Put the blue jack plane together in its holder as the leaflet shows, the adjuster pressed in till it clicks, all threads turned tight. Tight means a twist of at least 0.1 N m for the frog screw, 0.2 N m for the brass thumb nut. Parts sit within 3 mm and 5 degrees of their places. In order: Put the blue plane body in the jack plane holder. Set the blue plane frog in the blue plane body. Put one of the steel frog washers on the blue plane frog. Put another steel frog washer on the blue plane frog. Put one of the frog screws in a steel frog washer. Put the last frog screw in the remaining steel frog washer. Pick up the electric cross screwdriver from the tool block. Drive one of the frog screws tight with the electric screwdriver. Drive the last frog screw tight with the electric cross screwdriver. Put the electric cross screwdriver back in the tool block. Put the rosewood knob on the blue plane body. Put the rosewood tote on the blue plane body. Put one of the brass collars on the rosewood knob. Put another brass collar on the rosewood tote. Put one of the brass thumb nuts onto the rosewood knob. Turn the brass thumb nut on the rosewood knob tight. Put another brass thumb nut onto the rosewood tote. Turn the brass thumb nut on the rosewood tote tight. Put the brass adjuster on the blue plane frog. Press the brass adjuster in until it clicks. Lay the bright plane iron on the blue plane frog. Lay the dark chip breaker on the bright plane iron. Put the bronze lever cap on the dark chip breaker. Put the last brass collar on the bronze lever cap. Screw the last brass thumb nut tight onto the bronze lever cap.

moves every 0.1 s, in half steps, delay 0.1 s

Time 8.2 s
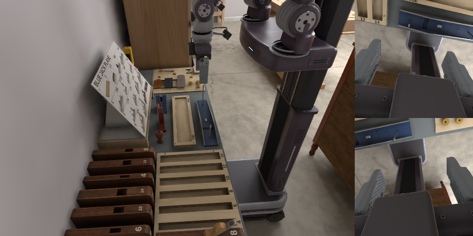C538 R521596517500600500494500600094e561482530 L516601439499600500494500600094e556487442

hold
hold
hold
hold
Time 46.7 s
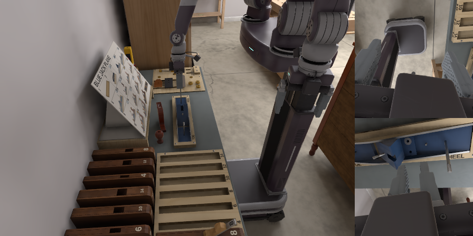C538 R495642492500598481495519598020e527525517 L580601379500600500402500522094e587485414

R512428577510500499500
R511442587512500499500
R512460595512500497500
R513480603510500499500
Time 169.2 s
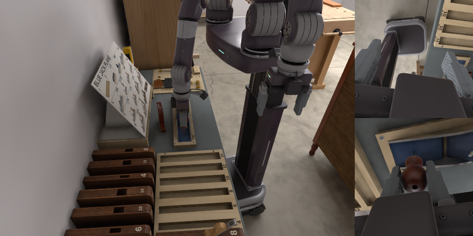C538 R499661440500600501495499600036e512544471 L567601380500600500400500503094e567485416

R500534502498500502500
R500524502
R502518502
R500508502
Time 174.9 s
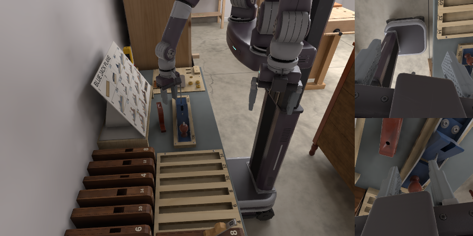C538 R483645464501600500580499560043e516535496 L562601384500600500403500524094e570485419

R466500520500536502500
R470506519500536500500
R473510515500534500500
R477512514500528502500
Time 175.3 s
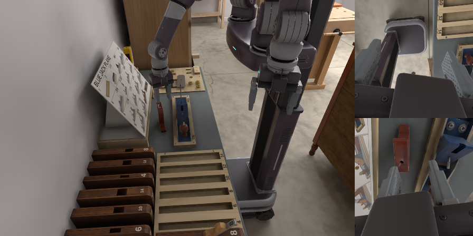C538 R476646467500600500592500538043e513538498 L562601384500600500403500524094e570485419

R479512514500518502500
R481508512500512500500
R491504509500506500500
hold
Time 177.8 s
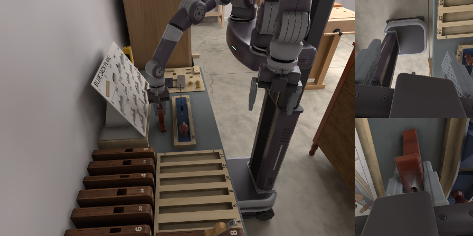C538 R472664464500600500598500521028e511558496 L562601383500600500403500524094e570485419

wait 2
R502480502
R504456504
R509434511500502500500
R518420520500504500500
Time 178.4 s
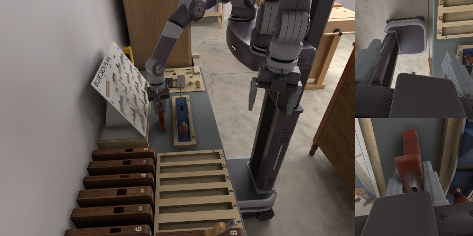C538 R472658464500600500598500521028e511549496 L562601383500600500403500524094e570485419

R526414534500506500500
R533412545502506498500
R535418551502508498500
R536420557502508498500
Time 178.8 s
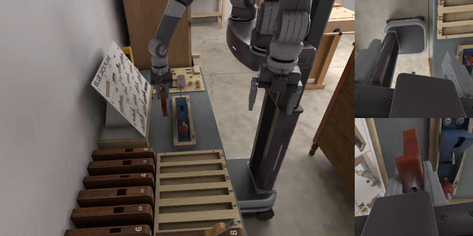C538 R477642470499600499598501518028e514533500 L562601383500600500403500524094e570485419

R539424562502508498500
R541430566502508498500
R543442570502508498500
R546454572502508498500
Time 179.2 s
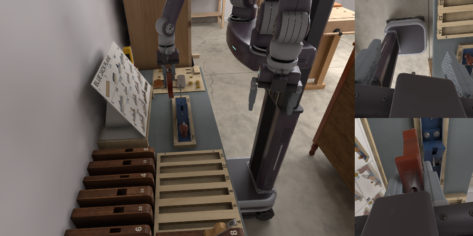C538 R486624485499600499599501511028e522510511 L562601383500600500403500524094e570485419

R545476568502506500500
R545498562502506500500
R542516556500506498500
R540528552
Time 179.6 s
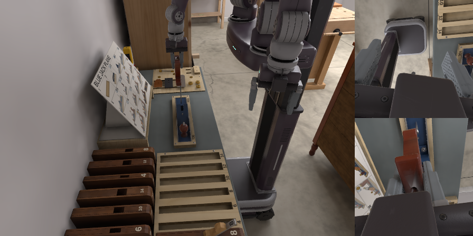C538 R494620498499600500600501506028e526504517 L562601384500600500403500524094e570485418

R532524541
R523514528
R514506517
hold
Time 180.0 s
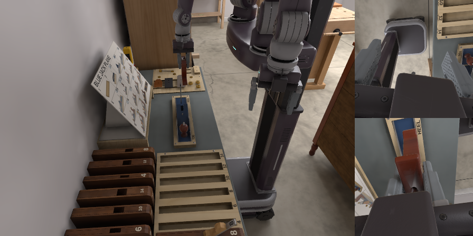C538 R501626507500600500600500505028e526505521 L562601384500600500403500524094e570485418

hold
hold
R498498500
R494500499
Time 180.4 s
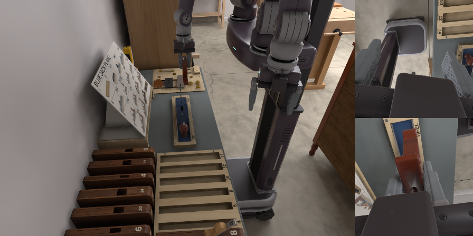C538 R501626507500600500600500505028e526505521 L562601383500600500403500524094e570485418

R492500497
R491500495
R494500497
R494500497
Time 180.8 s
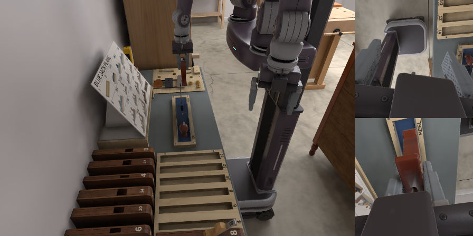C538 R499626506500600500600500505028e525505520 L562601383500600500403500524094e570485418

R492500497500502500500
R492500497
R494500497
R491500495
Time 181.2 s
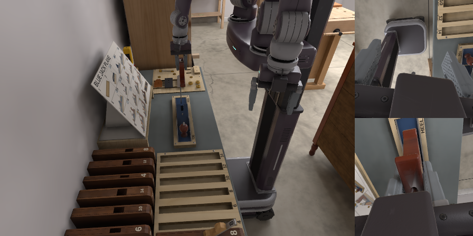C538 R497627504500600500600500504028e524506519 L562601383500600500403500524094e570485418

R491500495
R494500497
R494500499
R496502500
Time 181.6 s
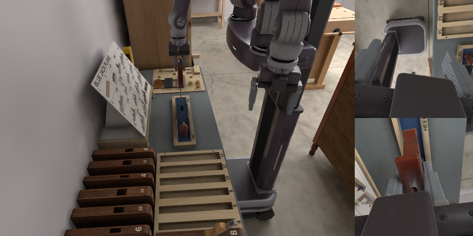C538 R495627503500600500600500504028e523508518 L562601383500600500403500524094e570485418

R500506502
R502506502
R502506502
R502506504
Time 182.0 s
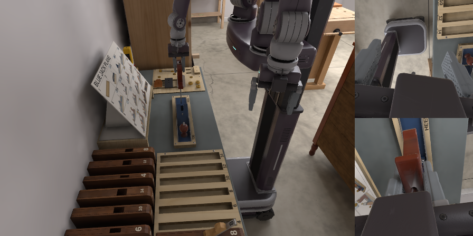C538 R495629503500600500600500504028e522509518 L562601383500600500403500524094e570485418

R502506504
hold
R500498502
hold
hold
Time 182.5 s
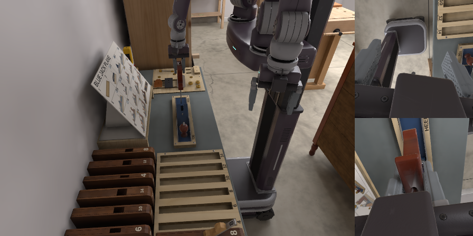C538 R495630503500600500600500504028e522510518 L562601383500600500403500524094e570485418

R502518502
R502540502
R500558502
R500572504
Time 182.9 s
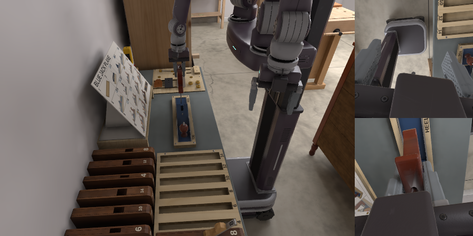C538 R495636503500600500600500504028e520513517 L562601383500600500403500524094e570485418

R500578504500500502500
R500572502
R500556502
R500538502
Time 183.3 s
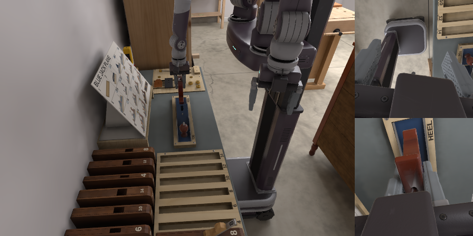C538 R495653503500600500600500504028e513527513 L562601383500600500403500524094e570485418

R500518502
hold
hold
hold
R500500502
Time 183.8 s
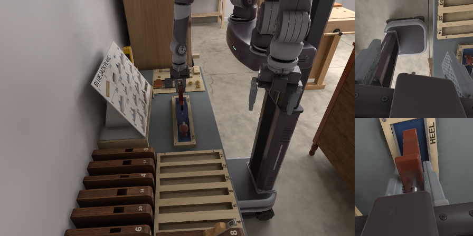C538 R495657503500600500600500504028e512532513 L562601383500600500403500524094e570485419

R500502502
R500506502
R500508502
R500508504
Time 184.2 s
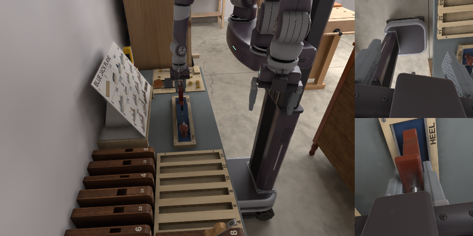C538 R495658503500600500600500504028e512533512 L562601383500600500403500524094e570485418

R500508502
R500508502
R500508502
R500506502
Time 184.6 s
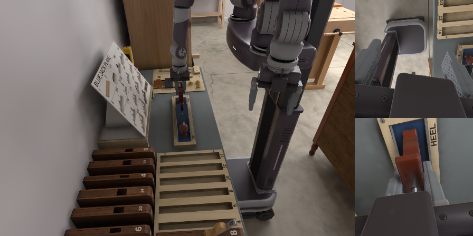C538 R495660503500600500600500504028e511535512 L562601384500600500403500524094e570485419

R500498502
hold
hold
hold
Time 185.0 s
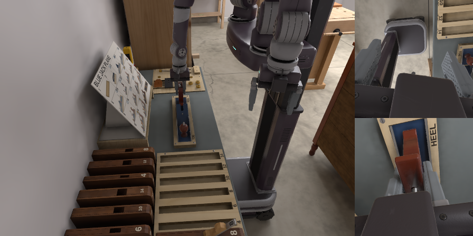C538 R495660503500600500600500504028e511535512 L562601383500600500403500524094e570485418

hold
hold
R500498502500500500516
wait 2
R502500504
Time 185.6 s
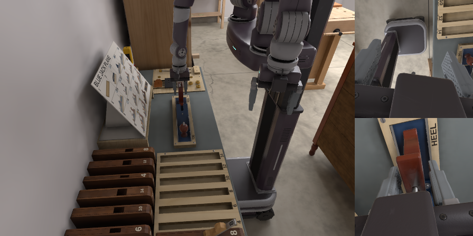C538 R495660503500600500600500504044e511535512 L562601383500600500403500524094e570485418

R502492504
R502472502
R502454502
R502442502
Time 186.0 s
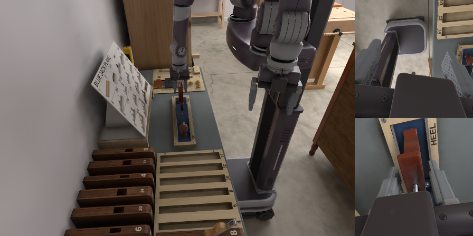C538 R495657503500600500600500504044e512533513 L562601384500600500403500524094e570485419

R502440504
R502448504
R499456510
R493460527
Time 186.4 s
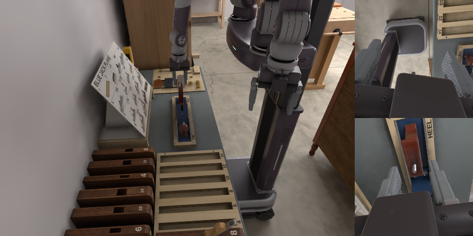C538 R495644503499600500600501504044e516520515 L562601383500600500403500524094e570485418

R485464546500498498500
R475470569500496500500
R469480586500494500500
R464494594500492500500
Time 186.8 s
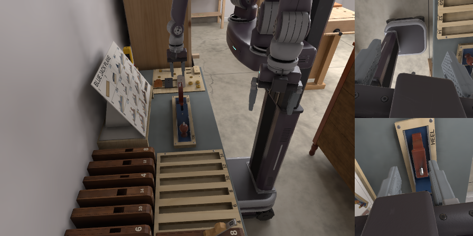C538 R491637512500600500600500506044e516515523 L562601383500600500403500524094e570485419

R460508597502490500500
R461522592502490500500
R461532590502490500500
R459542589502490502500
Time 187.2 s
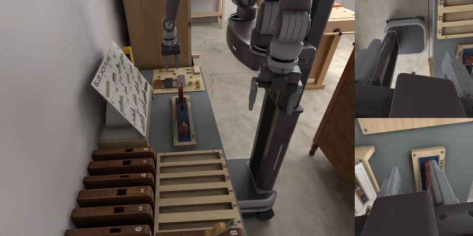C538 R482640535500600499599500514044e509520541 L562601384500600500403500524094e570485418

R461548587500490502500
R464554582500492502500
R462558580502492502500
R464560578502490502500
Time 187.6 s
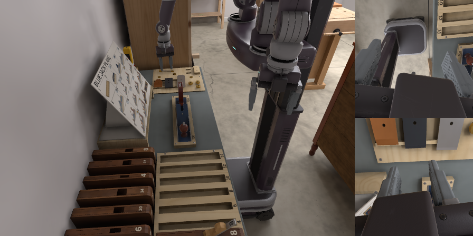C538 R473651554500600499598500520044e503533553 L562601384500600500403500524094e570485418

R464562576502490502500
R466564576502490502500
R465560574502492502500
R469554572500494502500
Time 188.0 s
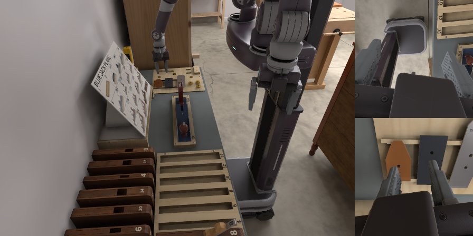C538 R464665571501600499596499528044e500550564 L562601384500600500403500524094e570485418

R474544563500496502500
R479530548
R485518532
hold
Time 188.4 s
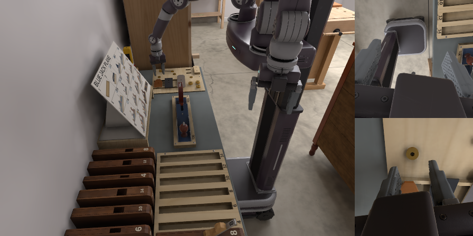C538 R459673582501600499595499530044e501561569 L562601384500600500403500524094e570485418

R500500502
hold
hold
hold
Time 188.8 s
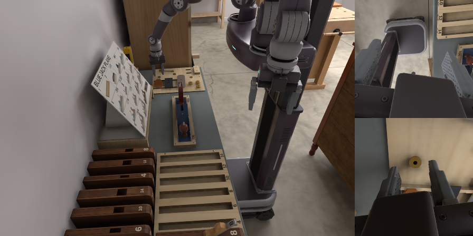C538 R458674584500600500595500530044e501563570 L562601384500600500403500524094e570485418

hold
R500500500
hold
hold
R502498500500500500486
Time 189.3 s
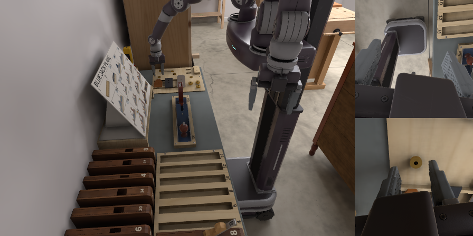C538 R458674584500600500595500530044e501563570 L562601384500600500403500524094e570485418

R502502502
R504506504
R505508506
R503508506
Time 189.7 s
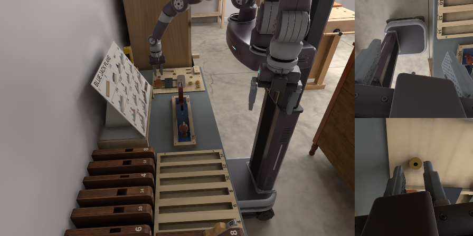C538 R458675584500600500595500530030e501565570 L562601384500600500403500524094e570485418

R503508506
R502508504
R502508502502498502500
R502508500
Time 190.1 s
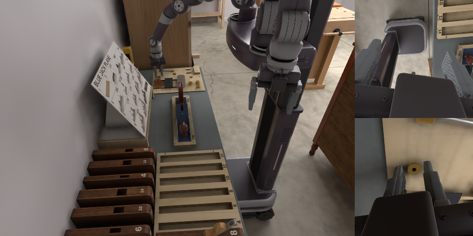C538 R458677585500600500595500530030e501567571 L562601384500600500403500524094e570485418

R502506500500500500500
R502504500
R502504500
R502504500
